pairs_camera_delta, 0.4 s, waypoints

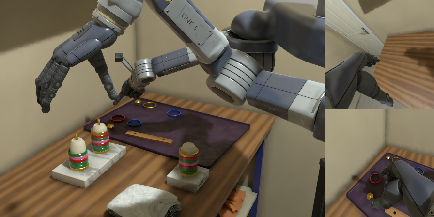R -161 -40 1543, -59 66 46, 27 -38 88, 44, tips 15 6 124, 15 87 126, 6 44 74, -10 40 66, -21 39 59. L -146 -19 720, 1 92 40, 95 -13 27, 96, tips 15 12 123, 21 -106 124, 4 -106 125, -13 -107 122, -28 -104 102. Base. Camera 721, -1 -92 -40

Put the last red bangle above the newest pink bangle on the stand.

R: position x=+6 y=+41 z=+111 rotation rx=+0.4 ry=+3.2 rz=+1.4 grip=+1 thumb thumb_x=+0 thumb_y=+0 thumb_z=+0 index index_x=+0 index_y=-1 index_z=+0 middle middle_x=+0 middle_y=+0 middle_z=+0 ring ring_x=+0 ring_y=+0 ring_z=+0 little little_x=+0 little_y=+0 little_z=+0 | L: position x=+0 y=+0 z=+0 rotation rx=+0.1 ry=+0.0 rz=+0.0 | base forward=+0 left=+0 turn_left=+0.0
